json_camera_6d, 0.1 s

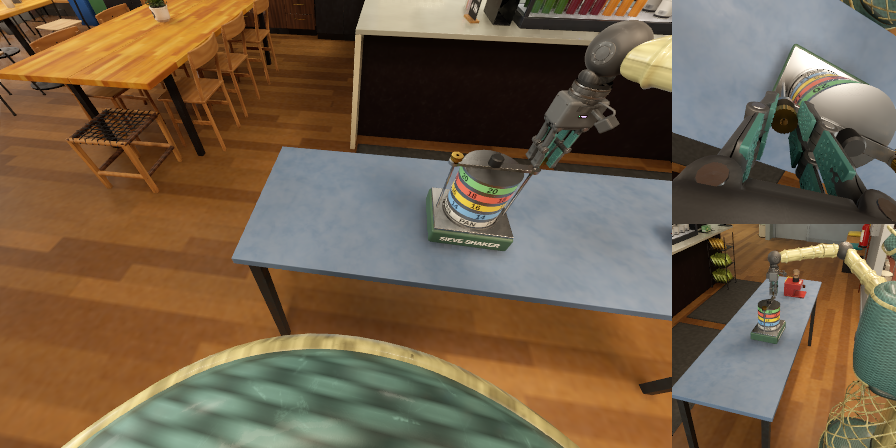R 506 -167 679, 0 64 77, -100 -1 0, 25. Base. Camera 701, 0 -64 -77
{"arm": {"position": [0.506, -0.167, 0.679], "rotation": [-0.008, 0.770, -0.638, -1.000, -0.008, 0.002], "gripper": 0.025}, "base": [0.000, 0.000, 0.000]}

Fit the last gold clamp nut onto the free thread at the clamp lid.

{"arm": {"position": [0.506, -0.163, 0.682], "rotation": [-0.008, 0.769, -0.639, -1.000, -0.009, 0.001], "gripper": 0.000}, "base": [0.000, 0.000, 0.000]}
